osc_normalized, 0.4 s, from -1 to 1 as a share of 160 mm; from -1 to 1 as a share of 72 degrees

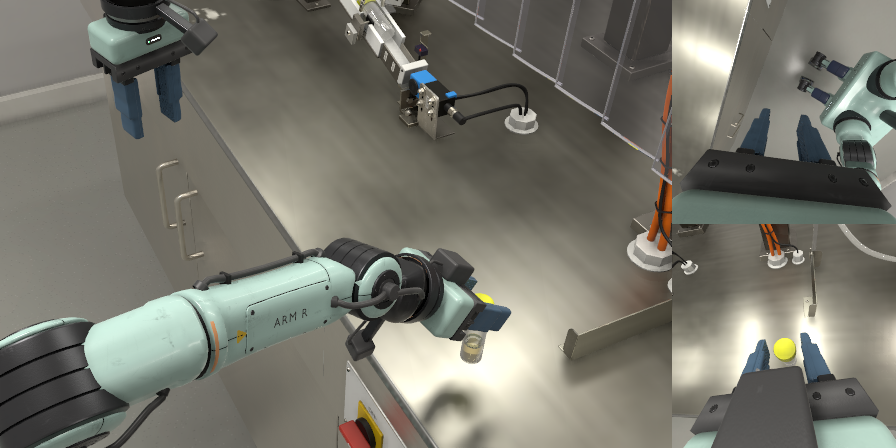R 558 -230 94, 78 10 -61, 13 -99 0, 46. L 291 61 245, 0 0 -100, -96 -26 0, 39. Camera 83 -758 825, 36 65 -67, 89 -46 2

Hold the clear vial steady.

[0.004, -0.004, -0.161, 0.005, -0.048, -0.004, 0.02, 0.000, 0.000, 0.000, 0.000, 0.000, 0.000, 0.16]
